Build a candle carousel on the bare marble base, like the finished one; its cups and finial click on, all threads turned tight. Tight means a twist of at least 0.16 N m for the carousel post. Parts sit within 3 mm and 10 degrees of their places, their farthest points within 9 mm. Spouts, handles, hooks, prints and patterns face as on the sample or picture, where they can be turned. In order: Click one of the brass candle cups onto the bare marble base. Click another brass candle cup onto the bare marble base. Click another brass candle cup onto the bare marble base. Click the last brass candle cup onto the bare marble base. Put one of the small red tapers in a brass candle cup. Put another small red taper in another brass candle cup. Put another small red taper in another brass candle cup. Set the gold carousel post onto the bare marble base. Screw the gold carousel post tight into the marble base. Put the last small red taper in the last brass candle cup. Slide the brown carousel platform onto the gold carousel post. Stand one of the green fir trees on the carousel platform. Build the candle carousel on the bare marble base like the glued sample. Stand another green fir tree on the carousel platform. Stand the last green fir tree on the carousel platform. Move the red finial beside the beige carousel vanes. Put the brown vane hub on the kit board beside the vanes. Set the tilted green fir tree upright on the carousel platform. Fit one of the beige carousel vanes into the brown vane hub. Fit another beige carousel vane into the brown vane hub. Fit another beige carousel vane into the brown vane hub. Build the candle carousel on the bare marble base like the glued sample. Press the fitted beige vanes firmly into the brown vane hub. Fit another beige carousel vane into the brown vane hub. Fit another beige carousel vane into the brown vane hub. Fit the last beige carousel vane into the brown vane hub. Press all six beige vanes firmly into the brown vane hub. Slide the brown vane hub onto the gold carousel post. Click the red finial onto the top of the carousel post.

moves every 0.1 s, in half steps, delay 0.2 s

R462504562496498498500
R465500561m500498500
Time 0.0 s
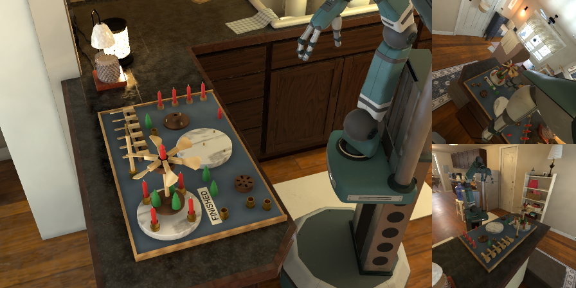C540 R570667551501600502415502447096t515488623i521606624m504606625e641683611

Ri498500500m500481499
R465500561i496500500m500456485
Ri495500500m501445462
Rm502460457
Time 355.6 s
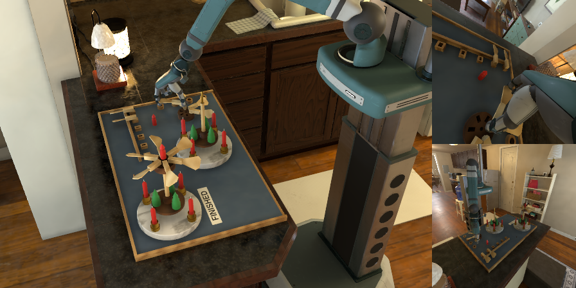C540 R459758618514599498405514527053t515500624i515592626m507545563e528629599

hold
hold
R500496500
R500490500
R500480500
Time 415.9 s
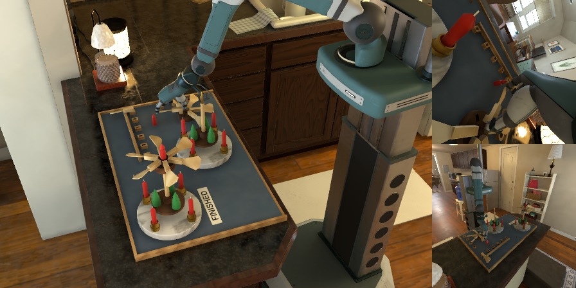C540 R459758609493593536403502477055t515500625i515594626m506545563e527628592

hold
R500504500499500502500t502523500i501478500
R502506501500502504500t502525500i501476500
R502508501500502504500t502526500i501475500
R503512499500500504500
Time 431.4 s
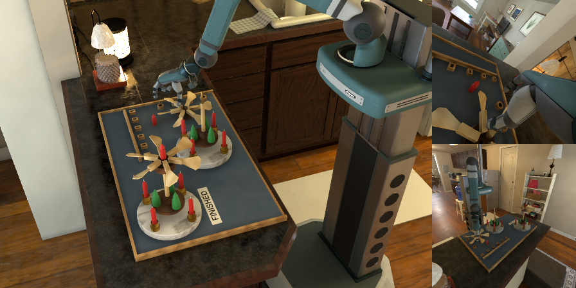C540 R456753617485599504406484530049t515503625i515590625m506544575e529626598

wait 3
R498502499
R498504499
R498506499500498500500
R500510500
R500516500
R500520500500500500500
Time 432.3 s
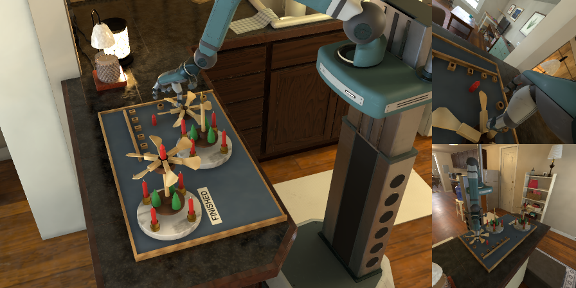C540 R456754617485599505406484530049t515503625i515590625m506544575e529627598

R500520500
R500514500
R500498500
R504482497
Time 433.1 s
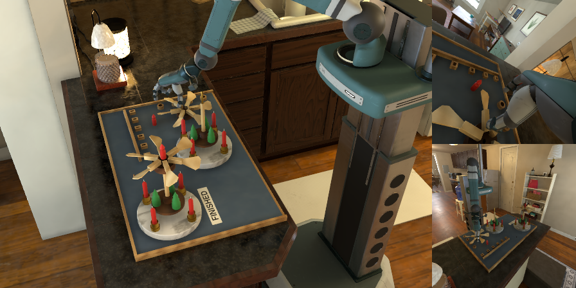C540 R457754616485599505406485529049t515503624i515590625m506544575e529627597

R498514499
R498520499500500500500
R501522498
R502516501
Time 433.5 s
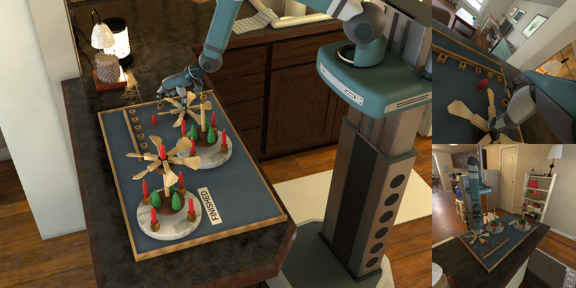C540 R459755613485599505405484528049t515503624i515590625m506544575e529627596

R502498501
R504482502
R519478507501504503500
R539488511
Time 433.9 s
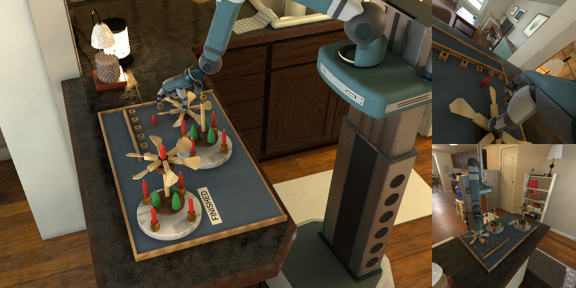C540 R460757613486599505405485528049t515503624i515590625m506544575e528628597

R531498509500504500500
R511508505
R499516502
R498520499
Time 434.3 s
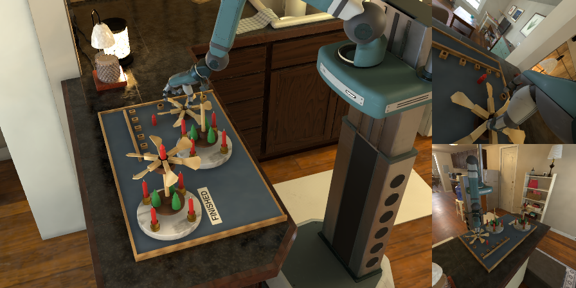C540 R465754615485599505406484530049t515503624i515590625m506544575e530624598

R500520500
R500514500
R500498500
R499482506
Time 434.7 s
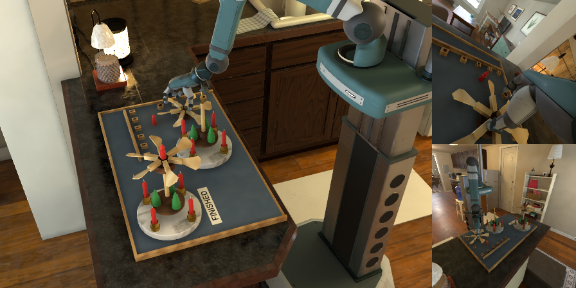C540 R465757615485599505406485530050t515502624i515590625m506544575e529626598

R489480539501506503500
R484488568501512503500
R488500555
R495506524500504500500
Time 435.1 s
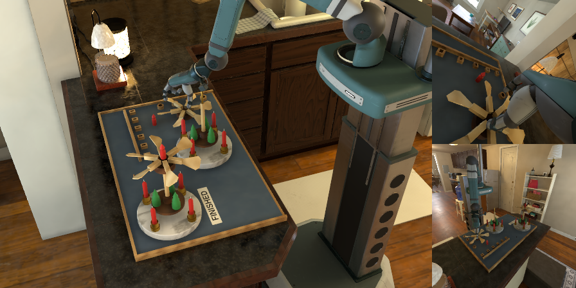C540 R464754618486599505406485532049t515503624i515590625m506544575e530625599

R498512504
R501518498
R502522501
R499516502
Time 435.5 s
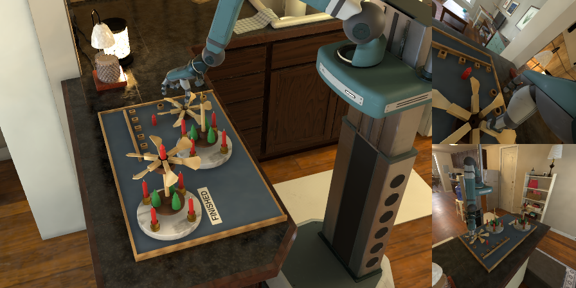C540 R463755625486599506408484536049t515503624i515590625m506544575e530627603

R500498500
R496482498
R479478494501498503500
R463488488502496501500
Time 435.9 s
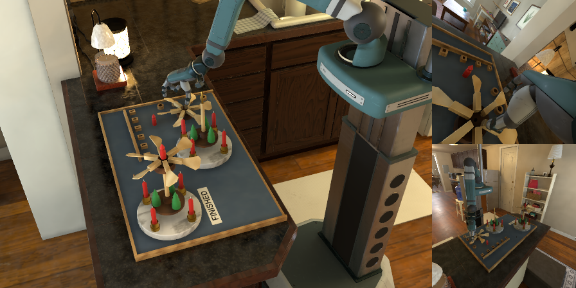C540 R463757625486599505408485536049t515503624i515590625m506544575e530628603

R471500490500496500500
R487508496
R498514499
R502518501
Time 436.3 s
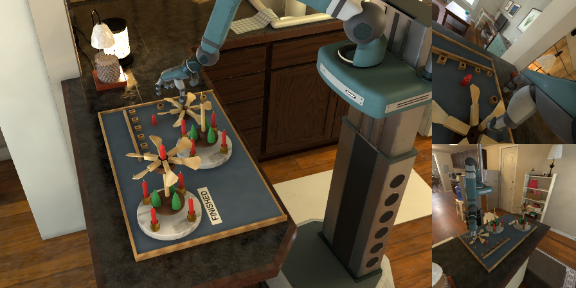C540 R457754623486599505407485533049t515503624i515590625m506544575e530627601

R500520500
R500520500
R500516500
Rt501502500
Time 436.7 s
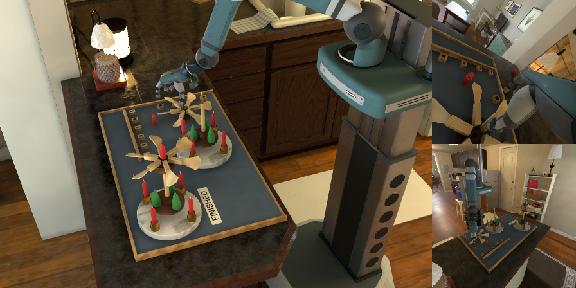C540 R457757623486599505407485533050t515501624i515590625m506544575e529630601

Rt501502500
hold
Rt502503501
R501504503502500505500
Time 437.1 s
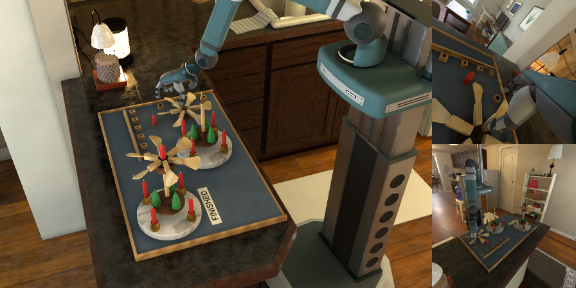C540 R457757623487599505407486534050t514502624i515590625m506544575e529630601

R501494503504500506500
R499494502
Rt500501500
R502498501501500503500t499499500
hold
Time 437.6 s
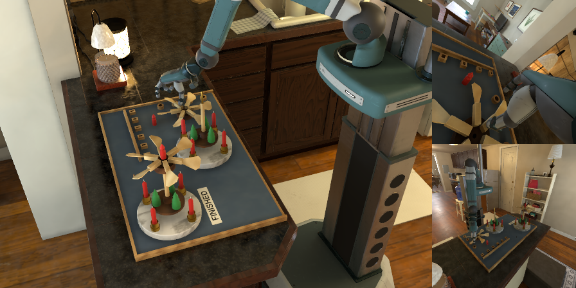C540 R457756623485599506407484533048t516504625i515590625m506544575e529629601

hold
R500496500
R501494498
R509492496499500497500
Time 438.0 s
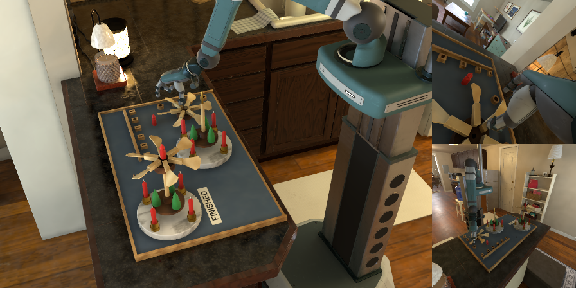C540 R457756623484598506407483533049t515503625i515590625m506544575e529629601

R518492491496500494500
R530492484495500488500
R541494476494500486500
R544494475494500486500
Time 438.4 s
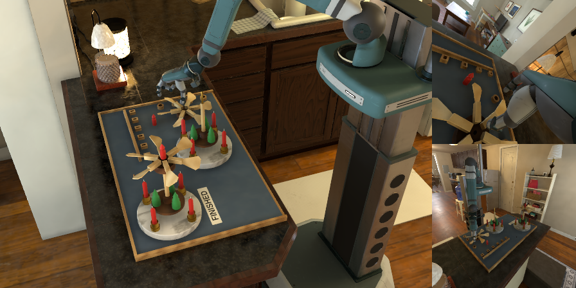C540 R459754622486599505407485533049t515503625i515590625m506544575e530627601

R540496478494500486500
R529502483495500488500
R519510489497500492500
R507512495
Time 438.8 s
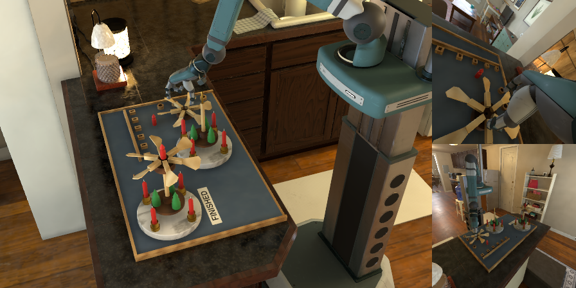C540 R468753617496600501406496534049t515503625i515590625m506544575e532621599

R501510498
R500504500
hold
hold
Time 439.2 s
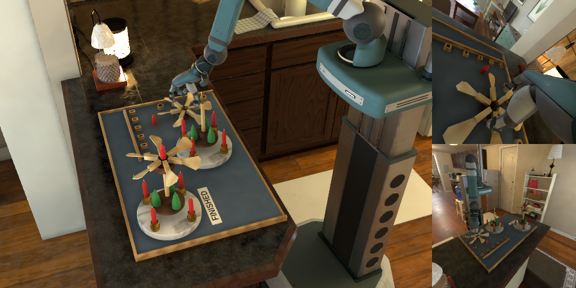C540 R471755616499600499406500534049t515503625i515590625m506544575e532622599

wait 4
R495500502
R488500505501500503500
R478498513504500506500
R465496521505500512500
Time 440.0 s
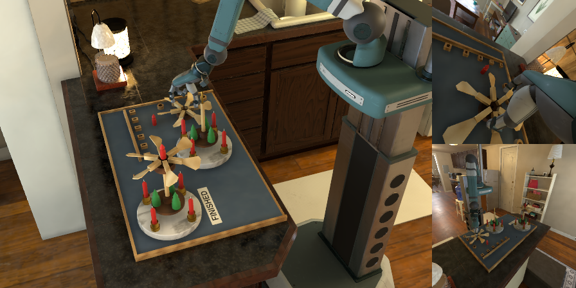C540 R470755616499600499406499534049t515503625i515590625m506544575e532622599

R457496523506500514500
R457496523504500513500
R463498520504500511500
R472500515504500509500
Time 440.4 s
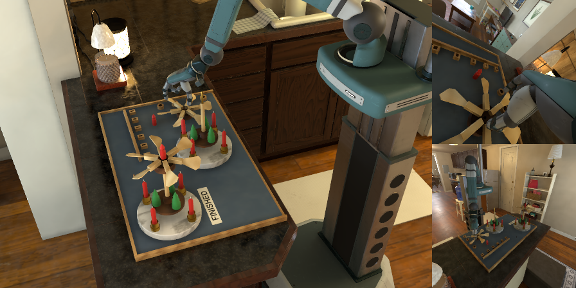C540 R463755620492600502406492533049t515503625i515590625m506544575e531625600

R486504511
R496508504
R497512501
R498514499
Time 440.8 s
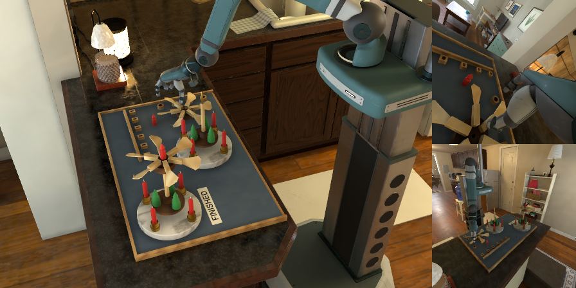C540 R457755623486599505407485533049t515503625i515590625m506544575e529628601

R500520500
R502520501
R503506499
R502490501
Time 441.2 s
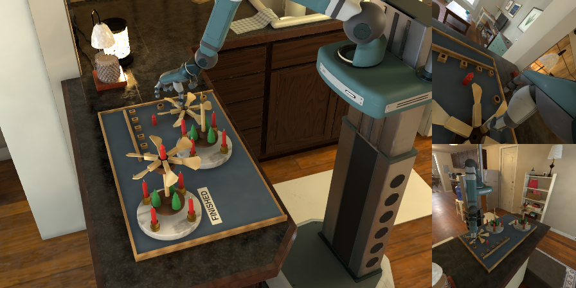C540 R457757623486599505407485533049t515503625i515590625m506544575e529630601

R499486502t501498500
hold
Rt500499500
hold
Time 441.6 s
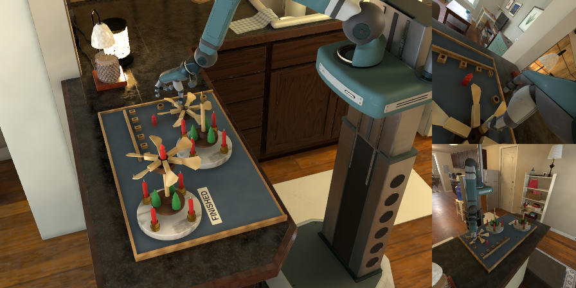C540 R457755623487599505407486533049t515503625i515590625m506544575e529629601

hold
hold
R503496499
R503494499
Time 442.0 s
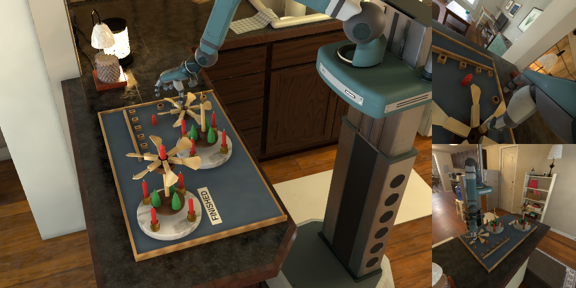C540 R457755623486599505407485533049t515503625i515590625m506544575e529628601

R507492495499500497500
R518492491498500495500
R533494483496500491500
R543496477495500488500
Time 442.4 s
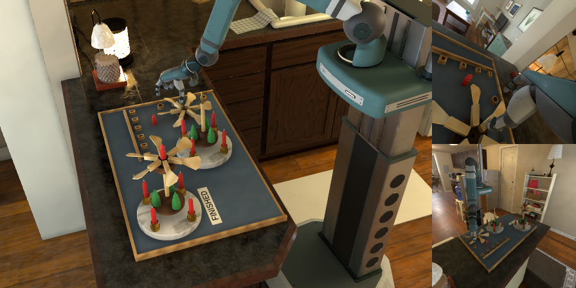C540 R458754623487599505407486533049t515502625i515590625m506544575e530627601

R544498475494498486500
R540500478496498487500
R530506484496500489500
R519510489496500494500
